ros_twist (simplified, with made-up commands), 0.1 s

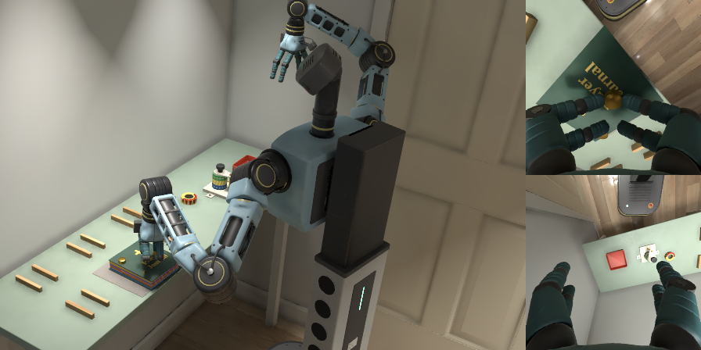R 405 -269 415, 0 0 -100, 0 100 0, 112, tips 19 -66 131, 19 66 131, -19 66 131, -19 -66 131. L 275 410 54, 5 6 -100, -86 51 -1, 16, tips 19 16 109, 19 -17 109, -19 -13 107, -19 13 107. Base. Camera -856 1266 1104, 58 -66 -48, -72 -69 8

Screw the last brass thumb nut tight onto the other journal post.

right_twist: {linear: {x: 0.000, y: 0.003, z: 0.001}, angular: {x: 0.00, y: 0.00, z: 0.00}}
right_gripper: {position: 0.112}
right_thumb: {thumb_x: 0.000, thumb_y: 0.000, thumb_z: 0.000}
right_index: {index_x: 0.000, index_y: 0.000, index_z: 0.000}
right_middle: {middle_x: 0.000, middle_y: 0.000, middle_z: 0.000}
right_ring: {ring_x: 0.000, ring_y: 0.000, ring_z: 0.000}
left_twist: {linear: {x: -0.022, y: 0.095, z: -0.033}, angular: {x: 0.00, y: 0.00, z: 0.00}}
left_gripper: {position: 0.001}
left_thumb: {thumb_x: 0.000, thumb_y: 0.000, thumb_z: 0.000}
left_index: {index_x: 0.000, index_y: 0.000, index_z: 0.000}
left_middle: {middle_x: 0.000, middle_y: 0.000, middle_z: 0.000}
left_ring: {ring_x: 0.000, ring_y: 0.000, ring_z: 0.000}
cmd_vel: {linear: {x: 0.000, y: 0.000}, angular: {z: 0.00}}
